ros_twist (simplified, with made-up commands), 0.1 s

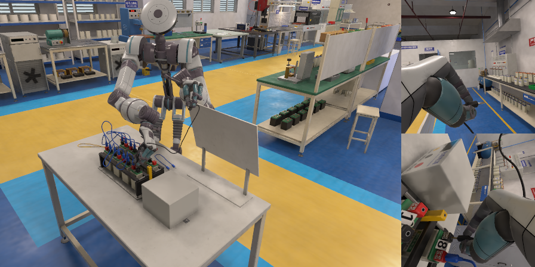R 972 119 188, 48 -46 -74, 71 71 2, 0, tips 23 42 152, 25 69 155, 9 56 79. L 895 372 476, 76 13 -64, -40 -69 -60, 0, tips 22 -43 153, 24 -70 155, 9 -56 79. Base. Camera 2078 570 920, -89 -12 -44, -15 99 3

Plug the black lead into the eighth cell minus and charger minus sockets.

right_twist: {linear: {x: -0.001, y: 0.001, z: -0.011}, angular: {x: 0.00, y: 0.00, z: 0.00}}
right_gripper: {position: 0.000}
right_thumb: {thumb_x: -0.010, thumb_y: -0.001, thumb_z: 0.008}
right_index: {index_x: 0.000, index_y: 0.000, index_z: 0.000}
right_middle: {middle_x: 0.000, middle_y: 0.000, middle_z: 0.000}
left_twist: {linear: {x: 0.000, y: 0.000, z: 0.000}, angular: {x: 0.00, y: 0.00, z: 0.00}}
left_gripper: {position: 0.000}
left_thumb: {thumb_x: 0.000, thumb_y: 0.000, thumb_z: 0.000}
left_index: {index_x: 0.000, index_y: 0.000, index_z: 0.000}
left_middle: {middle_x: 0.000, middle_y: 0.000, middle_z: 0.000}
cmd_vel: {linear: {x: 0.000, y: 0.000}, angular: {z: 0.00}}
